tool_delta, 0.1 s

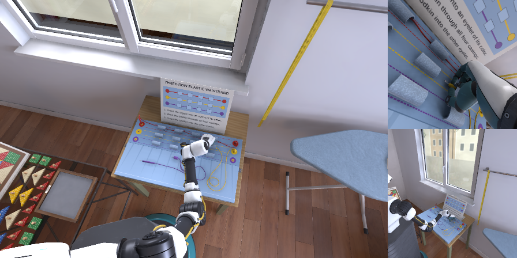R 74 1121 497, 21 98 -5, 23 0 97, 3, tips 18 33 106, 19 58 108, 7 43 74, -10 40 66, -22 39 59. Base. Camera 1118, -1 88 48, 100 1 0

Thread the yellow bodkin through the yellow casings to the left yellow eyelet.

R500500500500500500498t500503500i500498500m500500500r500500500l500500500 B500500500
